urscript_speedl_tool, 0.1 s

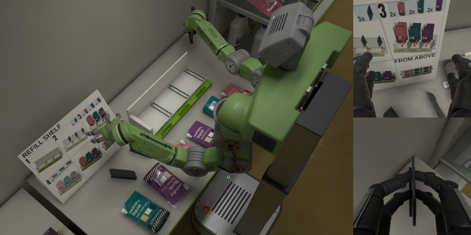R 77 1265 1473, -8 76 64, 99 1 11, 0, tips 19 -4 145, 18 9 146, -18 8 146, -18 -5 145. L -305 1190 756, -45 71 54, 77 0 64, 126, tips 18 74 147, 18 -74 147, -18 -74 147, -18 74 147. Base. Camera 2195, 0 83 56, 100 0 0

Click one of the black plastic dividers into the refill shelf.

speedl(in_tool([0.029, -0.004, -0.033, 0.00, 0.00, 0.00]), a=5) # right
rq_move(255) # right
set_thumb([0.000, 0.000, 0.000]) # right
set_index([0.000, 0.000, 0.000]) # right
set_middle([0.000, 0.000, 0.000]) # right
set_ring([0.000, 0.000, 0.000]) # right
speedl(in_tool([0.000, 0.000, 0.000, 0.00, 0.00, 0.00]), a=5) # left
rq_move(0) # left
set_thumb([0.000, 0.000, 0.000]) # left
set_index([0.000, 0.000, 0.000]) # left
set_middle([0.000, 0.000, 0.000]) # left
set_ring([0.000, 0.000, 0.000]) # left
set_base([0.000, 0.000, 0.00])
